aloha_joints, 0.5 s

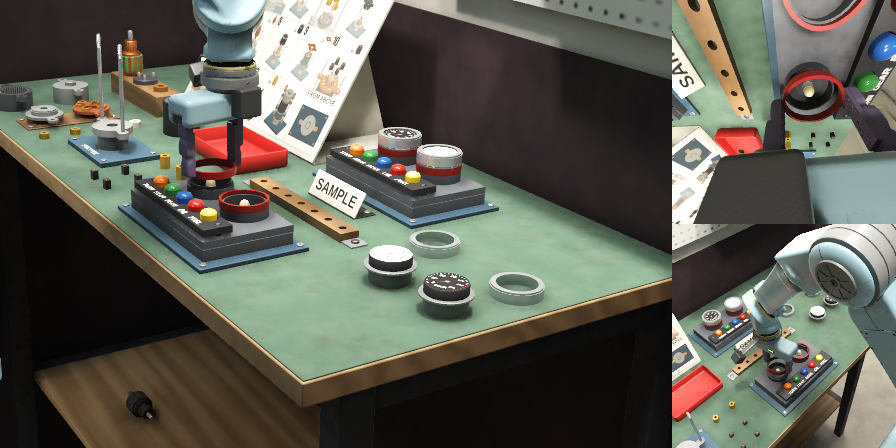R joints -21 31 -23 113 7 45 55, 519 25 71, 0 0 -100, -99 -16 0, 57. Torso joints 502. Camera -102 -1145 496, 52 78 -36, 84 -55 3
[-0.362, 0.546, -0.404, 1.978, 0.122, 0.789, 0.955, 0.79, 0.502]

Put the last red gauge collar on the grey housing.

[-0.363, 0.553, -0.399, 1.983, 0.132, 0.776, 0.958, 0.74, 0.502]
